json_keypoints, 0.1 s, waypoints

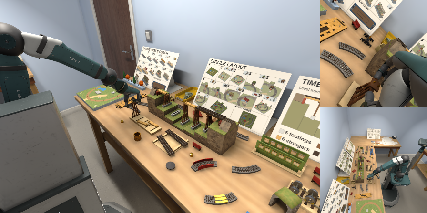R 140 -454 85, 1 0 -100, 13 -99 0, 17, tips 17 24 106, 17 68 108, 6 44 67. Base. Camera -656 -150 562, 74 -44 -51, -54 -84 -7
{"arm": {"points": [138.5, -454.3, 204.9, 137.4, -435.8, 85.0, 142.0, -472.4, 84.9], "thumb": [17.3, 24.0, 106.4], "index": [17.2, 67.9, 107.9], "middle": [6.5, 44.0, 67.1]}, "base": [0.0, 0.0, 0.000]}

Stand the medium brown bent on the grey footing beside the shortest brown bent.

{"arm": {"points": [138.1, -453.8, 217.7, 138.3, -442.7, 97.7, 141.1, -465.0, 97.8], "thumb": [17.3, 26.7, 105.0], "index": [18.3, 62.7, 106.1], "middle": [6.5, 44.0, 64.1]}, "base": [-0.7, 0.0, 0.000]}
